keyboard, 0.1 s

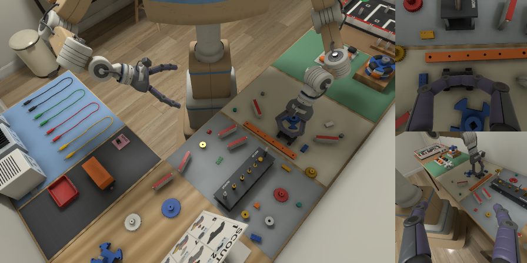R -125 626 562, 82 55 16, 8 16 -98, 126, tips 0 -74 146, 0 74 147. L 263 841 484, -33 88 -35, -72 1 69, 0, tips 0 7 127, 0 -4 128. Base. Camera 865, -7 85 52, 100 8 0

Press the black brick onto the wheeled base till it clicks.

L> r5 w1
